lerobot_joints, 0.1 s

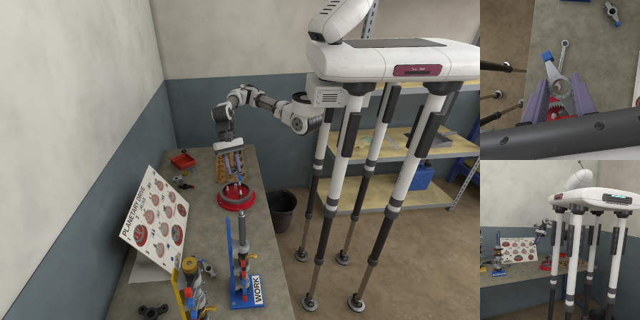R joints 48 95 -79 131 -64 72 -36, 535 200 272, -21 42 -88, 89 45 0, 30. Torso joints 655. Base. Camera 434 1014 845, 8 -84 -54, -100 -7 -3
{"j1.pos": 48.4, "j2.pos": 94.6, "j3.pos": -79.3, "j4.pos": 130.5, "j5.pos": -63.6, "j6.pos": 71.9, "j7.pos": -35.8, "grip.pos": 27, "t1.pos": 654.8, "forward.pos": 0.0, "left.pos": 0.0, "turn_left.pos": 0.0}

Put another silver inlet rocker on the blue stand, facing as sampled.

{"j1.pos": 41.6, "j2.pos": 98.8, "j3.pos": -76.9, "j4.pos": 130.5, "j5.pos": -63.4, "j6.pos": 67.9, "j7.pos": -24.5, "grip.pos": 18, "t1.pos": 654.9, "forward.pos": -0.2, "left.pos": 0.0, "turn_left.pos": 0.0}
